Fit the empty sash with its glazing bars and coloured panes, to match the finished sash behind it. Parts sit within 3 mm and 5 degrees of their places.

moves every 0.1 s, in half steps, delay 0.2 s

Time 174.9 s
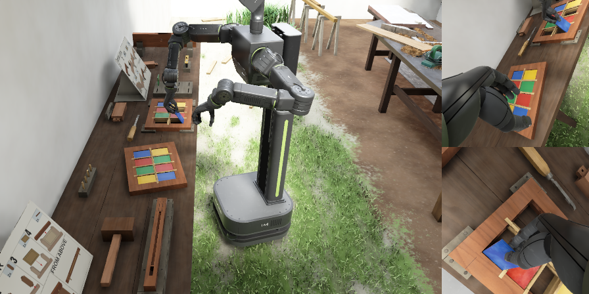C534 R445747705555583500417555488000t513531605i518544606m504544605r490542603l477540592e451662775 L487701598500600500587500451039t513486605i517435606m503435605r489434602l477432592e579666584

Rt500499500i500502500m500502500r500502500l500502500
Rt500498500i500502500m500503500r500503500l500503500
Rt500498500i500503500m500503500r500503500l500503500
Rt500495500i500506500m500506500r500507500l500506500
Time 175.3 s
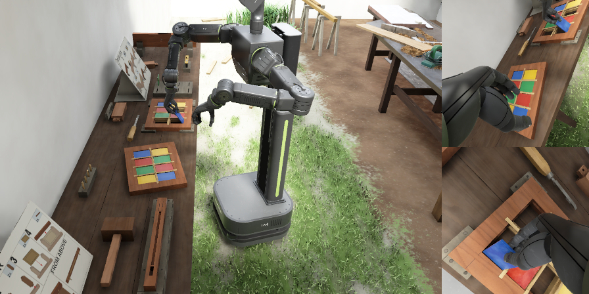C534 R445748705555583500417555488003t513530605i518546606m504545605r490543603l477541592e451663775 L487701598500600500587500451039t513486605i517435606m503435605r489434602l477432592e579666584

Rt500498499r500507499l499511500
Rr500507499l499511500
Rt499500500i499501499l499507500
R501500502501502502500t499498500i499502499m500502500r500504500l500505500
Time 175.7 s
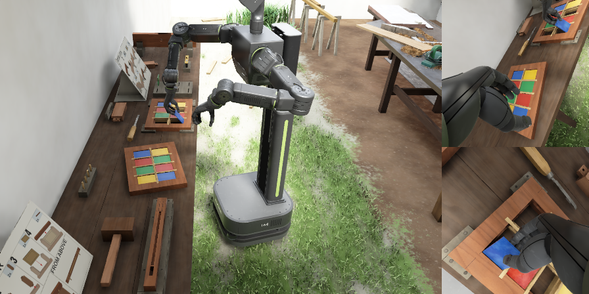C534 R445748705555583500417555488012t513526604i518551606m504551605r490550602l477549592e451663775 L487701598500600500587500451039t513486605i517435606m503435605r489434602l477432592e579666584

R496506501506508511500m500503500
R492514501511516522500t500498500i500503500r500502500l501503500e494492475
R490522501510516532500t500497500i500503500m500504500r500503500l500503500
R492526502507512540500t500497500i500503500r500503500l500503500
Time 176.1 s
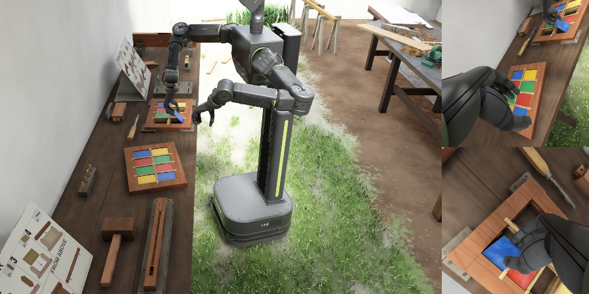C534 R444748705553585500416553491016t512525604i518554605m504554605r490554602l477556592e451663775 L487701598500600500587500451039t513486605i517435606m503435605r489434602l477432592e579666584

R496530501501506544500t500495500i500504500m500504500r500505500l500504500
R499530503500502544500t500497500r500503500
R499528503499500542500t500495500i500505500m500505500r500504500l500505500
R498524501498500539500t500497500i500502500m500502500r500502500l500503500
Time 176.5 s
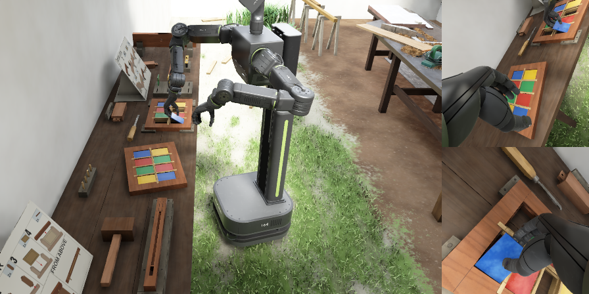C534 R442753705535594501406535498024t512521604i518558605m504558605r489559602l477560592e450663771 L487701598500600500587500451039t513486605i517435606m503435605r489434602l477432592e579666584

R498518501497500530500t500495500i500505500m500505500r500505500l500505500
R496512501497500524500t500497500i500502500m500502500r500502500l500502500e500514487
R494506502499500515500t500495500i500505500m500505500r500505500l500505500
R492502502
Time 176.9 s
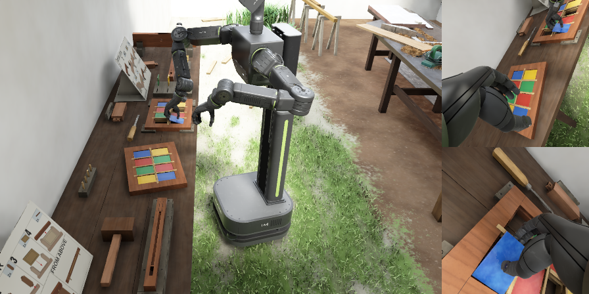C534 R441757705516599500401516498033t512517604i518562605m504562605r489563602l477564592e450667769 L487701598500600500587500451039t513486605i517435606m503435605r489434602l477432592e579666584

hold
R496498501501500502500i500502500
hold
hold
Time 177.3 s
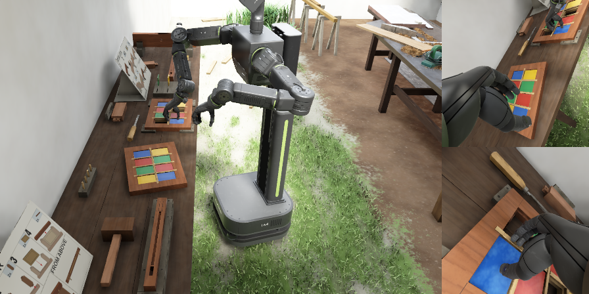C534 R440757705511599500401511498040t512513604i518565605m504566605r489566602l477568592e450668768 L487701598500600500587500451039t513486605i517435606m503435605r489434602l477432592e579666584

hold
hold
R503478503t501505500i500495500m500495500r500495500l500495500
R501452504i500490500m500490500l500490500
R499414511i500495500m500495500r500495500e500442532
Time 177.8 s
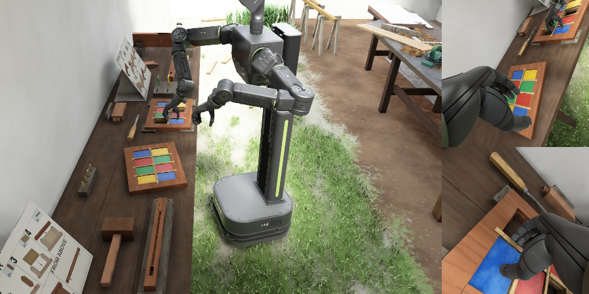C534 R440757705510599500401510498041t512513604i518566605m504566605r489567602l477568592e450668767 L487701598500600500587500451039t513486605i517435606m503435605r489434602l477432592e579666584

R498390526499500503500t500504500i500495500m500495500r500495500l500496500e505426547 Le497498499
R492402568t500503500i500497500r500495500l500498500e517428581
R487432609501500504500t500503500r500496500e533448615
R481466643t500504500e551470645
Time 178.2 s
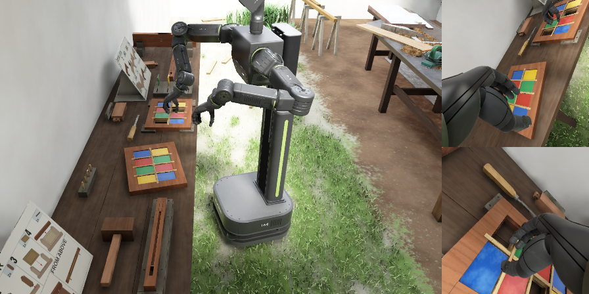C534 R439745707510600500400510498028t513518604i518559605m504558605r489560602l477559592e450661771 L487701598500600501587500451039t513486605i517435606m503435605r489434602l477432592e579666584

R479486658501498502500i500498500m500499500e574502665
R479496662499500503500t500501500i500499500e597532672
R477500665499500504500t500502500i500498500e619544668 Le496504499
R477500665t499500500i500501500e632544649
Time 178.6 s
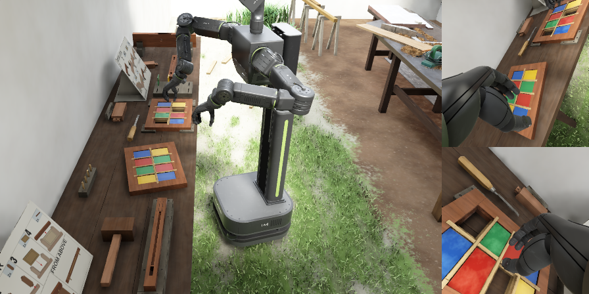C534 R436739725508600500400508498022t513522604i518556605m504557605r489557602l477558592e456655791 L487701598500600501587500451039t513486605i517435606m503435605r489434602l477432592e579666584

R476500667502500506500i500501500
R477500669
R479500669502500506500
R478500667
